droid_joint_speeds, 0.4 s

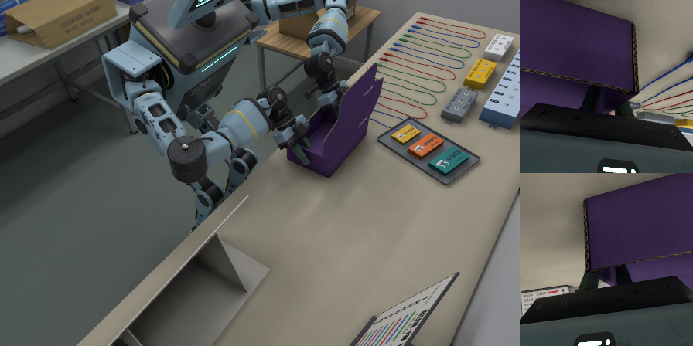R joints 112 27 -85 114 42 -91 85, 564 -71 45, 63 -1 -78, 0 100 -1, 26. L joints 140 36 -118 116 58 -65 91, 573 157 40, 56 1 -83, -1 100 1, 26. Torso joints 315. Base. Camera 1027 -837 913, -46 53 -72, 80 60 -7

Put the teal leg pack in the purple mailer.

[0.02, 0.00, 0.01, 0.01, 0.02, -0.02, 0.00, 0.77, 0.04, 0.01, -0.01, 0.02, 0.03, 0.00, -0.01, 0.77, 0.000, 0.000, 0.000, 0.000]
